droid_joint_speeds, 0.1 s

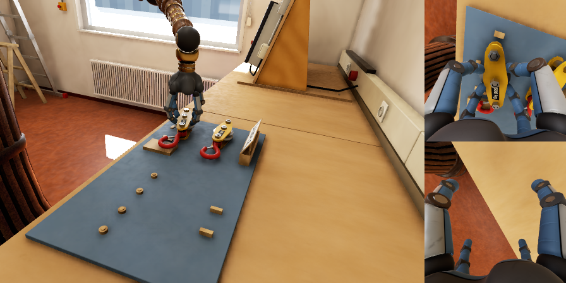R joints 1 98 86 120 82 90 139, 353 -669 1253, 1 -1 -100, 17 -99 1, 195, tips 0 -110 179, 109 0 179, 0 109 179, -109 0 179. L joints 60 89 -112 120 -102 72 113, 562 290 1027, 0 1 -100, 63 78 0, 62, tips 0 41 177, 40 -5 177, 6 -41 178, -41 4 177. Torso joints 494. Base. Camera 771 -603 1416, -9 88 -47, 99 15 8

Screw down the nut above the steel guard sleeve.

[0.00, 0.00, 0.00, 0.00, 0.00, 0.00, 0.00, 0.00, 0.000, 0.000, 0.000, 0.000, 0.000, 0.000, 0.000, 0.000, 0.000, 0.000, 0.000, 0.000, 0.02, 0.01, 0.00, -0.02, 0.01, -0.01, -0.05, 0.79, 0.000, 0.000, 0.000, 0.000, 0.000, 0.000, 0.000, 0.000, 0.000, 0.000, 0.000, 0.000, 0.000, 0.000, 0.000, 0.00]
